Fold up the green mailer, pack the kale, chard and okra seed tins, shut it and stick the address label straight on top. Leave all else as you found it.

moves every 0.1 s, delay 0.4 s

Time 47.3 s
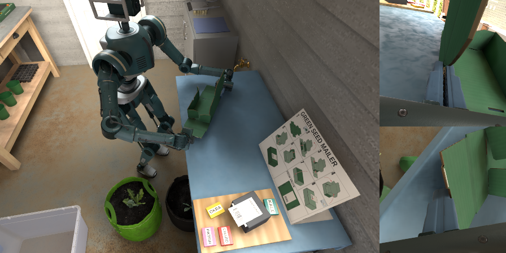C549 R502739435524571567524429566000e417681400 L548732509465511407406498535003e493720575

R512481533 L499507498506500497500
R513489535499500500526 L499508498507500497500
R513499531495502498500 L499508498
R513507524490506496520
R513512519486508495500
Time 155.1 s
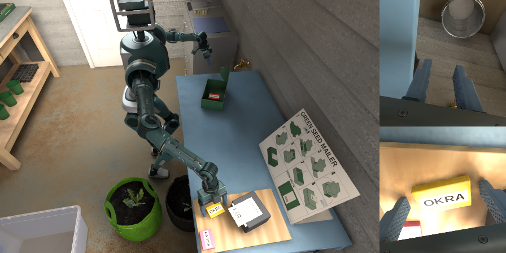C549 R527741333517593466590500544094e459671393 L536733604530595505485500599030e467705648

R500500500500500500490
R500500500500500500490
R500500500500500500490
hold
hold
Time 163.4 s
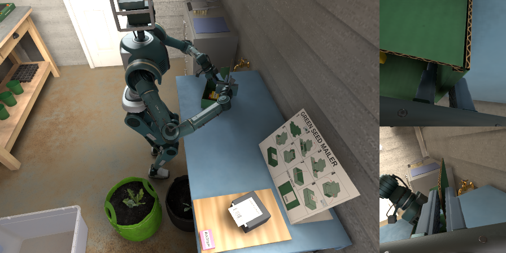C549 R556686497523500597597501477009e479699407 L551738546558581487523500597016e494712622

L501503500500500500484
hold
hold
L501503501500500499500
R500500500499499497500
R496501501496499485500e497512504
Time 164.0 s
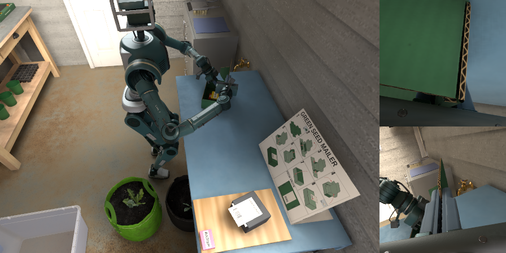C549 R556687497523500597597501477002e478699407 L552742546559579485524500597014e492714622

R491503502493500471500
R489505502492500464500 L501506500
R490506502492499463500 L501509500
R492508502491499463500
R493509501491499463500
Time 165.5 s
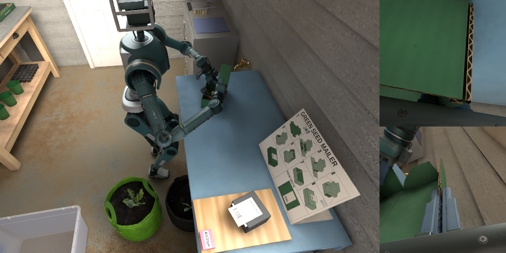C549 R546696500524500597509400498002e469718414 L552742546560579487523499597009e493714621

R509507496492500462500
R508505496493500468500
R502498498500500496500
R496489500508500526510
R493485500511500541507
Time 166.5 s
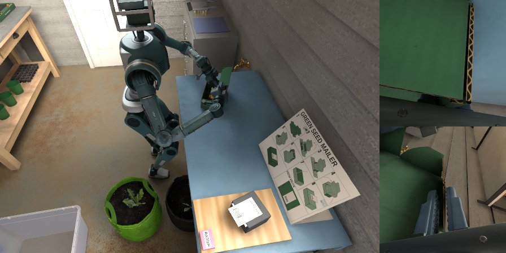C549 R547700499524500597453412512009e468724420 L552742546560579486523499597009e493714621

R497497466502500511497e486487485
R504500462498499502484
R523500465491499493500
R540502471485499487487
R539514481485498488500
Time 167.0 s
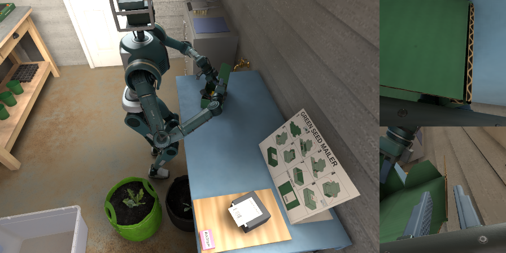C549 R545695495524500597516401497030e466715411 L552742546559579486523500597009e493714621

R528529492489499492494
R514542503493500496500
R503548511496500499500
R490540514
R480525513499501501500e478507493
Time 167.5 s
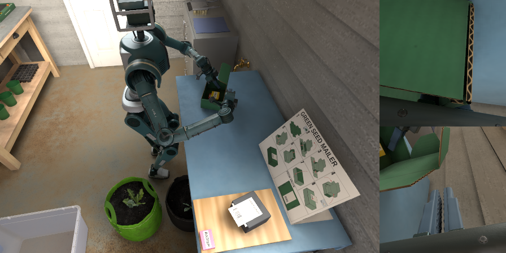C549 R557696476523514596508401513005e474709410 L552742546559579486523500597009e493714621

R475511509499504501500
R474504508500507500500
R476502511500508500500
R480503516500508501500
R485504521500509501500
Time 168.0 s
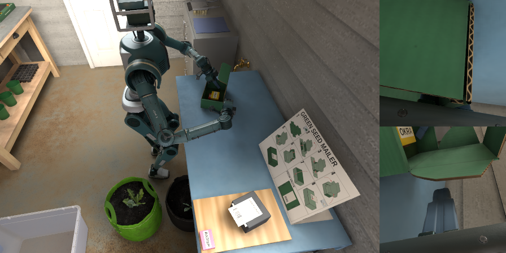C549 R556716481523521595504402520000e470715413 L552742546559579486524500597009e493714621

R490503525501509500500
R498500528501510500500
R507499528500510501500
R515498524500511501500 L501510503
R519500522500510501500
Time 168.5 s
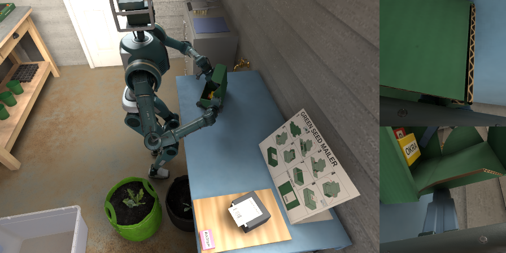C549 R544718488538521590508402520000e456714406 L552742545559579484526500597009e493714622

R524499515500508500500
R525499507500507500500
R519500502
R508500499
R489502494499496500500
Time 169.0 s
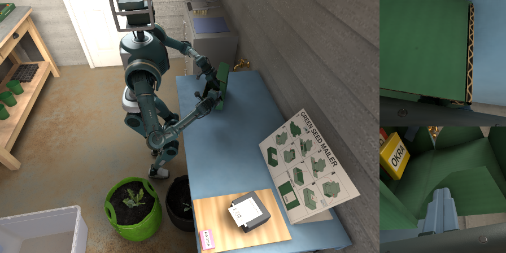C549 R547717499555521581512402517000e461711406 L553742547560579486523500597009e492714622

R472503488499490501500e480483482 L500509499499501500510
R472502478499487501500e472495489 L500506499
R479501470499486499514e473503496 L499500499499501500519
R483500474491482495500 L494486502500501503500
R484500484479478490526 L485471504502500508506
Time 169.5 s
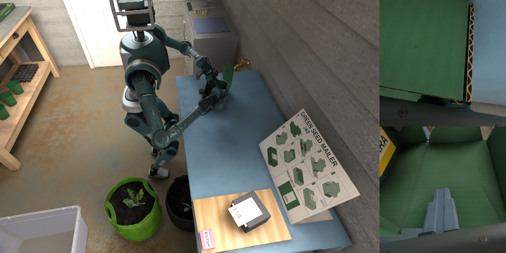C549 R554716502560521577512402516000e464713408 L553742547560579487523499597009e493714622

R484501490472476486500 L479460507503500513500
R484502492469475485523 L477456508502501517500
R486502492469474485500 L486460512491503522500
R489503493470473484522 L498465517478504527500
R493505497472473482500 L507468520472505529500
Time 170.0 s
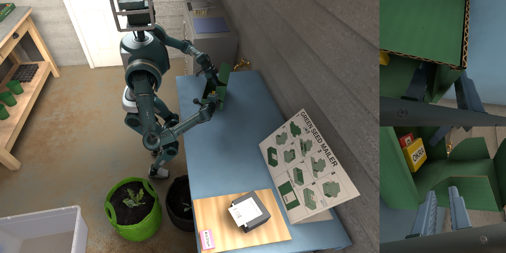C549 R541717489538528588503404529017e457708403 L550738547556582487523500597033e495711622

R496506500474472481522 L510467518470506528508
R499508503477470481500 L511466512475513519500
R503509506480468480521 L511467504483521506515e513486493
R506510508482468480500 L513469496490528493500e519474491
R506510509482468481500 L514470491494534482511e521466489
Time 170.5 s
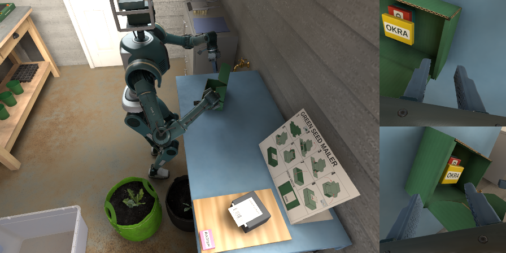C549 R534718485511571569448445565060e470701404 L544715554514591461522535591034e497704626

R504506506488478487500 L514471488496536477500e521462487
R502502502 L514472487497536475506e520463483
R500500500500499499500 L510477478497534476500e517468480
R500500500500500500500 L505483466498531478500e514474477
R500501500 L500491456498527479500
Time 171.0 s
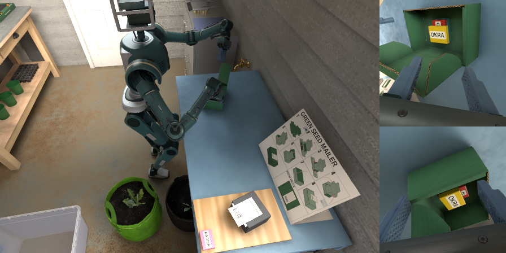C549 R535723489508590542405494531090e485701413 L551697556485577438554559560060e504693622

L496495449498525479500
L495497445498524480500
L494497445498523481503
L496498463499515487500
hold
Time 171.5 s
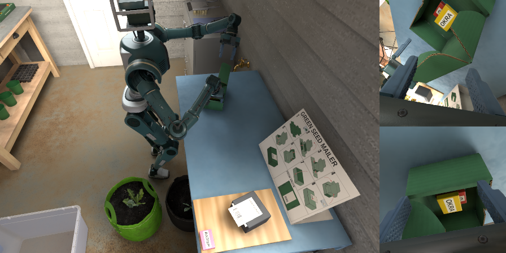C549 R536723490509591539403500523090e487701414 L556686541482582445596527509066e513678610

hold
L500500501499500500500
hold
L500500500500500500500
hold
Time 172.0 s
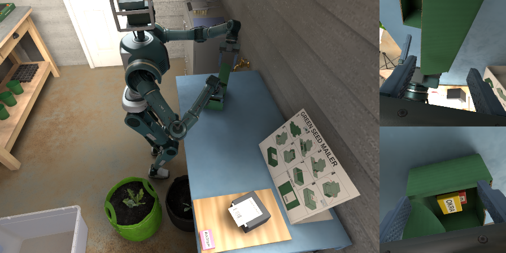C549 R536724489509591540403500523090e486701414 L554684519487585449597500476069e517675595

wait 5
R500500499
hold
hold
R498507505 L502509500500500500497
R496514509 L504517499500500500491
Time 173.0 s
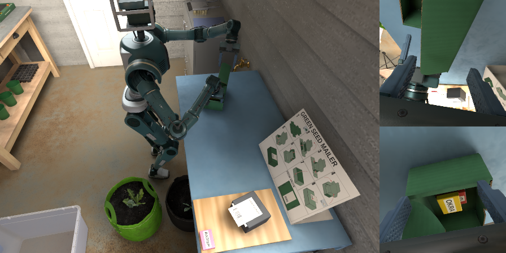C549 R536724490509591540403500523090e486701414 L554684519488585448597500476069e517675595

R497515507 L503516500
R499513502 L502510500500500500493
R500508500 L501506500
L501504500
R500503500
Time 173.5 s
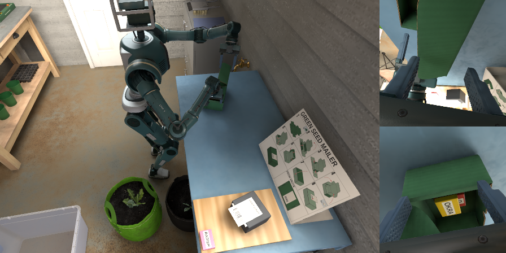C549 R535726491509591540403500523090e486703414 L554687519488585449597500476062e517677595

hold
hold
R500508500 L490508502504500499500
R500511500 L480516505508500498500
R500512499 L478519506509500496500
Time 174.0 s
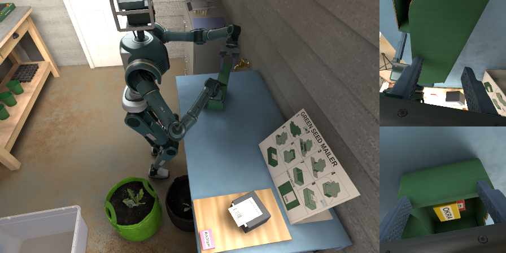C549 R535730492510591540403500523090e485704414 L555691519487585448597500476053e517679596

L480521505509499495496e497505512
L482523504509499493500e498503509
L484523504510500492493
L487526503511500491500
L491528503511499489496
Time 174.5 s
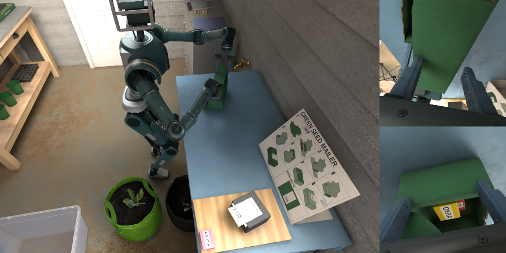C549 R535730492510591541403500523090e485704414 L548696521491590457597499476053e516681599

L494525502509498489500
L496521501508498490497
L497519501508498491500
L498518500508498493500
L498518500507498495500
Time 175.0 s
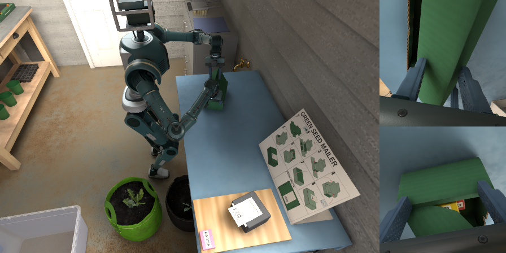C549 R535730492510590542403500523090e484704414 L539709523508597475596486477044e515683602

L498518500506498497511
L497518501504499500500
L498516500502500502500
L500511500
hold
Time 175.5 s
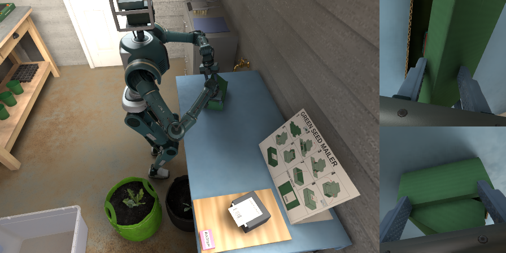C549 R535730492510590542403500523090e484704414 L537717523523597489594475477043e515684600

hold
hold
L500503500501500504512
L497502501501500506524
L494501502502500507500
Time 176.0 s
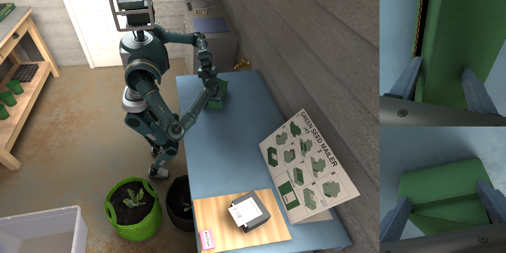C549 R535730492510590542403500523090e484704414 L535724524525597494594475477054e515686599

L495501502502500507520
L495504501502500508500
L495507501502500509503
L496511501502500508500
L498513500502500507500
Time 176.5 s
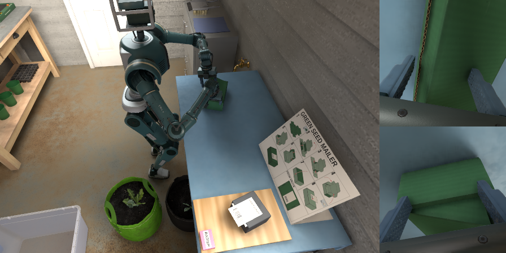C549 R535730492510590542403500523090e484704414 L532724524517598496596483477078e515687599

L499514500502500506500
L500512500501500505500
L500508500500500504500
hold
hold
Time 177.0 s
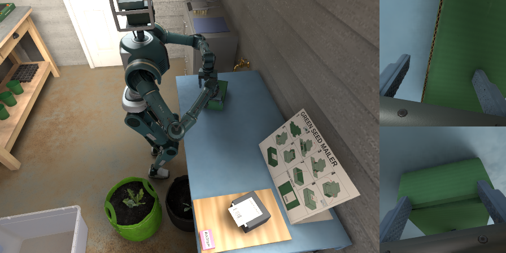C549 R535730492510590541403500523090e484704414 L530728525504600499597496477085e515688597

R500506499 L503492504499500502500e502489504
R500500499 L507480511497501503500e502478515
R500494500 L517481523491500504503e495487533
R500490499 L524492535486500505500e486502547
R499492497 L527499541484500505500
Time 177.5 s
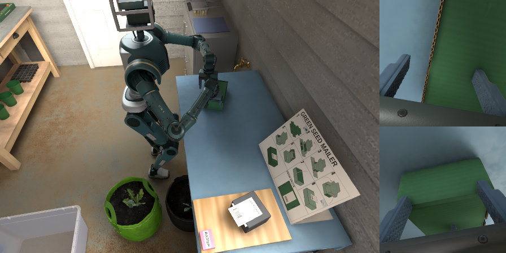C549 R535730492510590541403500523090e484704414 L530729525502600499597498477086e515689597

R498496493 L528500541484500504500
R498499491 L528500540485500504500
R498502491 L526502538486500504500
R498510494 L516514524490500502503
R499517497 L506527507
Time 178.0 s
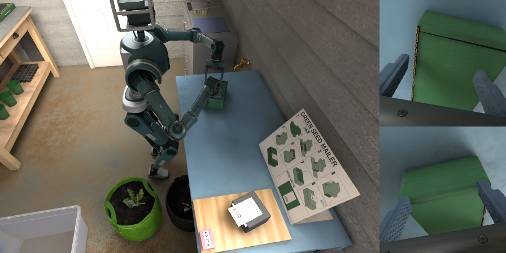C549 R534726491509591540403500523090e486703414 L541723542494597477597500476088e510686615

R500521500 L500530497
R501520503 L499526494
R502512507 L498515491500500500500
R504503507500499500500 L497505490500499500500
R508500502500495500500 L495500492500495500500
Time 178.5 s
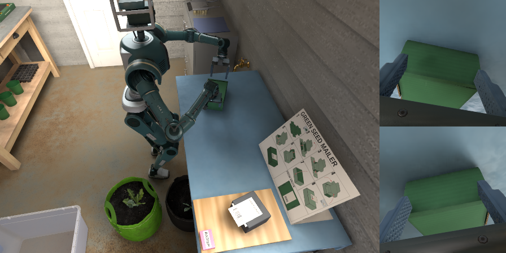C549 R533731487509591539403500523090e482703411 L550731554490591460597500476091e502692627

R514500496500490500500 L492500494500490500500
R519500492500486500500 L490500494500486500500
R523500491500484500500 L489500493499483500500e493500509
R527500491500481500500 L488500490499481500500
R529500492500479499500 L487500489500480501500
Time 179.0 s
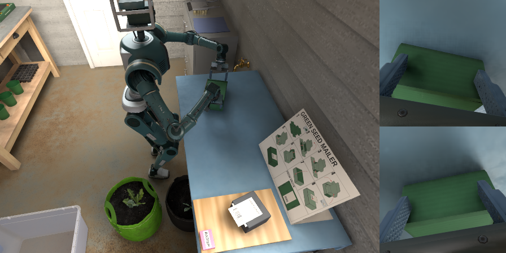C549 R536736490508591540402500520090e483705414 L548736550492591460598500479091e501696625

R530501494501478499500 L486500486500479501500
R530501495500478500500 L486500484499478500500
R530500496500478500500 L487500482499478500500
R529500498500478499500 L488500481500479501500
R526500500500480499500 L489500482500481501500
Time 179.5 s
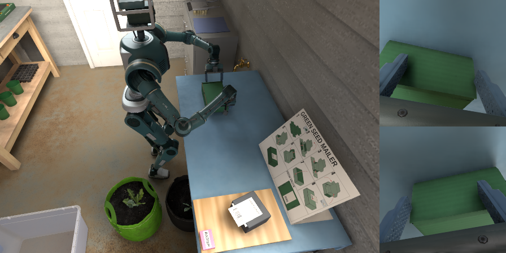C549 R549736485495591540401500488090e492703420 L542736546505592460599500512091e498697629

R522500501499483500500 L491499483499482500500
R519500502499486500500 L493500484499484500500
R515500502500488499500 L495500487500487500500
R508501501500493499500 L497500492500493500500
hold
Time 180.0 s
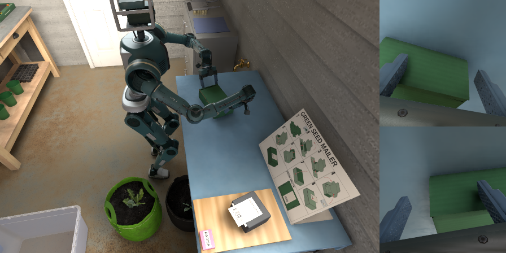C549 R565736483478591535416500446090e507697435 L535736536521591466585500552091e499700625

hold
hold
hold
hold
R503500496 L498500505
R505497492 L495498508
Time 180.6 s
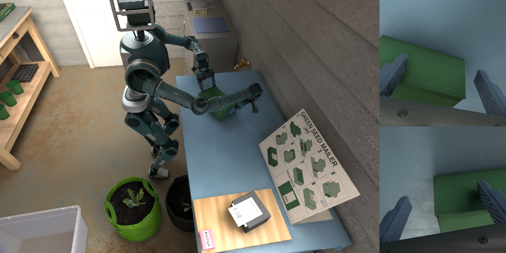C549 R570736483474591531424500435090e513691445 L533736531527591469576500565091e502703619

R503484492 L493485506
R499471493500501499497 L493471501500499501494
R496465490500503495500 L494465498501494502500e514481492
R496465485501506489493 L495467496501487504484
R499475478503512481500 L496477497501478508500
R502486473504516473500e460512443 L497488498502470511500
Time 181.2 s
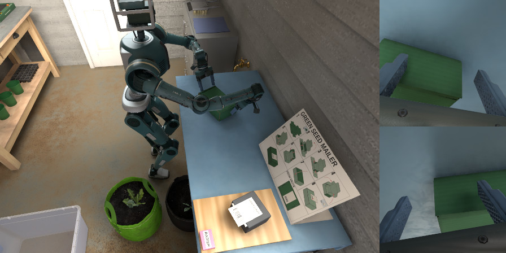C549 R572734481474591531424500435090e514689445 L531735533527591469576500565091e501702621

R503490468504519469492 L497493498503465512486e515480480
R504488463504521464500 L496493498503460513500e516463486
R505486462504522462492 L495492499502458514480e513462488
R505485462505522462500 L495492499502457514500e510462488
R505485465505520464493 L495493498503460513480e508467487
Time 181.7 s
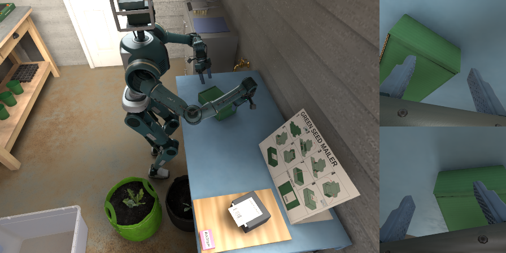C549 R571718471506593535418525449080e502691424 L528719532525594479551506586071e508695613

R504487471503517469500 L495493497502466511500
R504490475503515473500 L496494498501471509500e503482494
R503489473503514475493 L498496499501478507500
R500490465503514475500e473522503 L499498500501489504500
R499491455503514476497 L499500500500497501500
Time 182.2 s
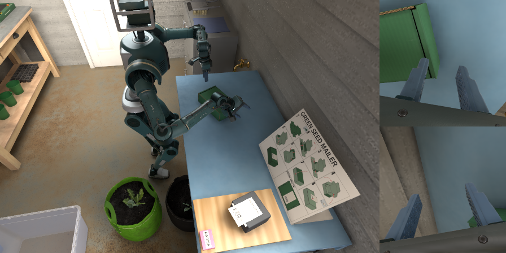C549 R574711450576561523442580484057e469693400 L526714531510599497475505597034e515675605

R496495444502511482500
R493498436500507489497
R492500432500505494500
R491501431500504496500
R491501432500504496500
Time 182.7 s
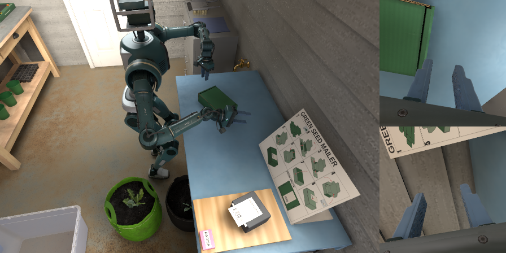C549 R575705432599517502483599499047e453701399 L525712530500600500444500583029e516670603

R489501433500504496496
R485501436500504498500
R479502438500505499500
R474502442500506500500
R470503444500507501500
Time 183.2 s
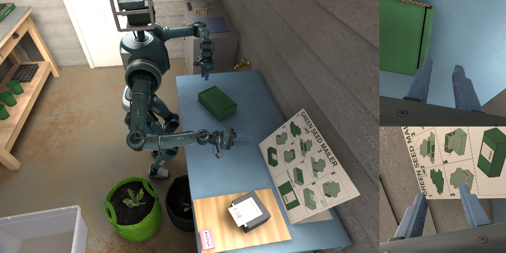C549 R570705399600504494496600500044e440702399 L525712530500600500444500583029e516670603

R469503445500507501500
R468503444500507501500
R468503444500507502500
R468503445500507502500
R468503445501507501500
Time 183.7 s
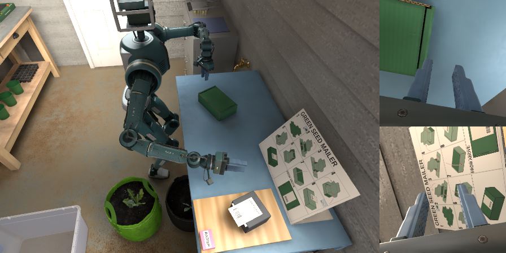C549 R557706362599502484498600500040e433699398 L525712530500600500445500583029e516670603

R472504452501506501500
R485502473
R496500492
hold
hold
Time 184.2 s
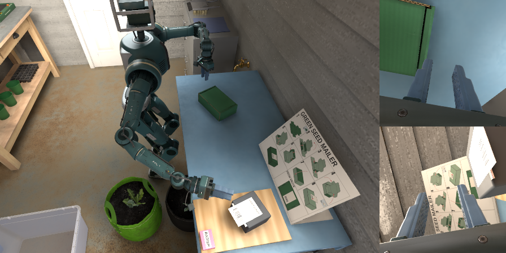C549 R539707332596505471496600501040e431694396 L525712530500600500445500583029e516670603

hold
hold
hold
R501501500
hold
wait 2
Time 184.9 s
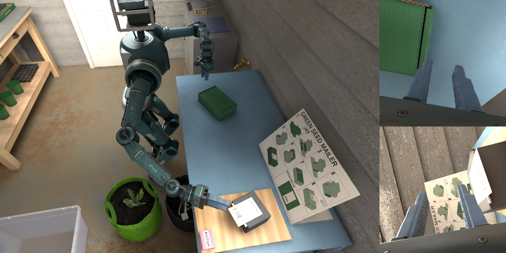C549 R535708325595505469495600502040e432693396 L525712530500600500445500583029e516670603

R497517501499501499493
R496534501499502497488
R498538500499501496500
R502531499499501497500
R508518498
R514507496
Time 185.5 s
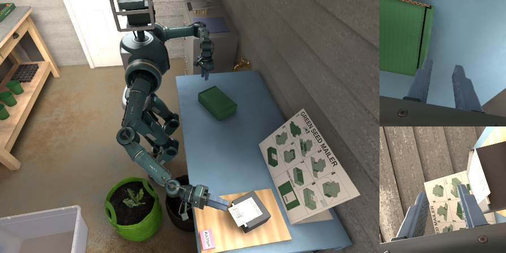C549 R535710325595504468496600501038e433695397 L525712530500600500445500583029e516670603

R516501494
R515501494500500500497
R509500496
hold
L500500500
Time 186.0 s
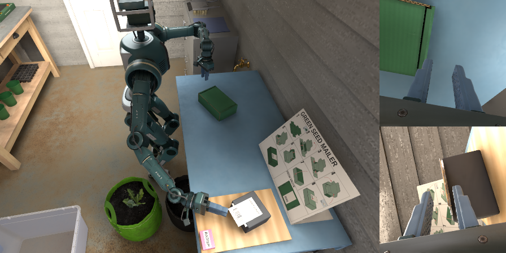C549 R538724324594500467500600500028e442706400 L525712530500600500445500583029e516670603

R500500500500500500475
hold
hold
hold
hold
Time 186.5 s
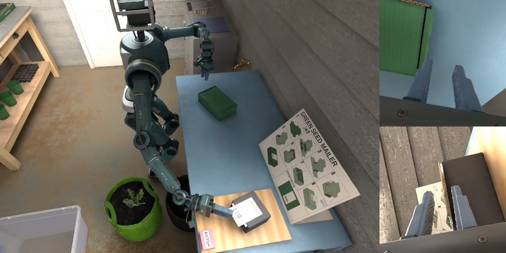C549 R542724322594500467500600500025e448705400 L525712530500600500445500583029e516670603

hold
hold
hold
R495492498
R489484495
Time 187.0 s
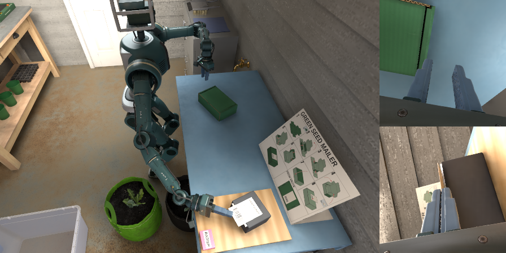C549 R542724322594500467500600500000e449705400 L525712530500600500445500583029e516670603

R484475493
R485470494
R493471505500498500500
R503476518500497500500
R517485534500496500500
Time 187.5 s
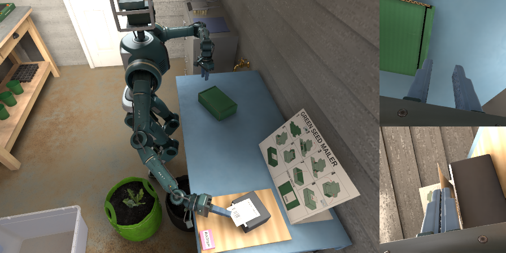C549 R540721321594500467500600500000e445703399 L525712530500600500445500583029e516670603

R527493548500495500500
R532497554500494500500
R532497554500494500500
R533497554500494499500
R533498556500493500500
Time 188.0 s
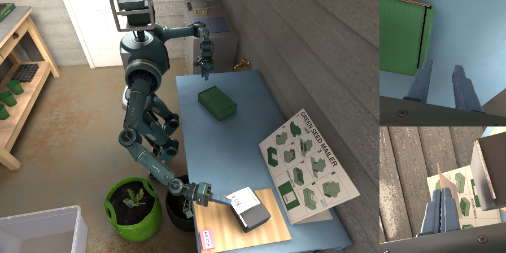C549 R539707328596500470500600500000e434697397 L525712530500600500445500583029e516670603

R532498555500493500500
R531497556500494500500
R526498556500494500500
R521499557500495500500
R515500559500496500500
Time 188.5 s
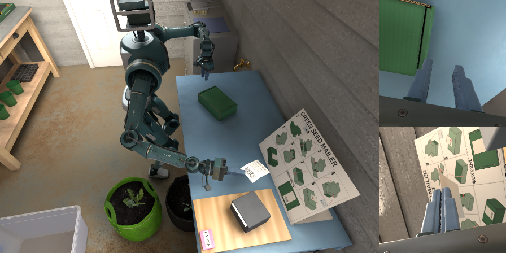C549 R559706361598500483500600500000e435700398 L525712530500600500445500583029e516670603

R509500561500497500500
R505500562500497500500
R503500562
R502501562500498500500e510522514
R502501563500498500500
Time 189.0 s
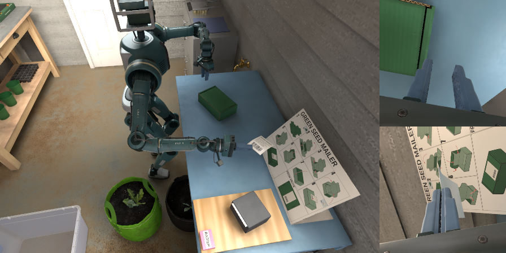C549 R571705393600500491500600500000e441705400 L525712530500600500445500583029e516670603

R501501563500498500500
R499501561500498500500
R494501558
R487501553500500500500
R477502549500502501500
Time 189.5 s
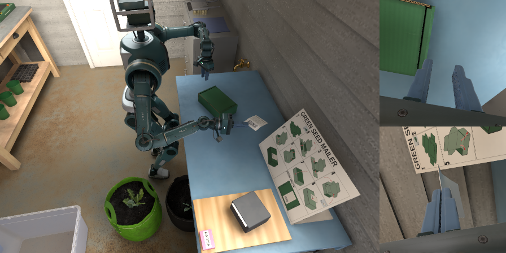C549 R573706428600500495500600500000e446716407 L525712530500600500445500583029e516670603

R469502545500504501500
R464502541501505501500
R462502541501505501500
R461503540500505502500
R461504540500505502500
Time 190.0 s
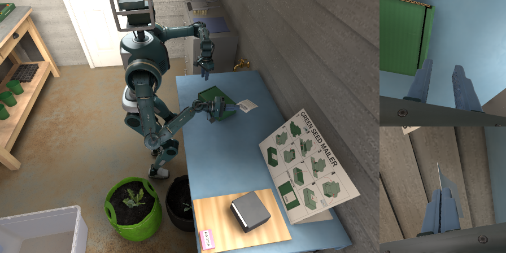C549 R567706456600501494499600500000e452729420 L525712530500600500445500583029e516670603

R463504539501505501500
R466505537501505501500
R479512526500503501500
R494518515
R501513507
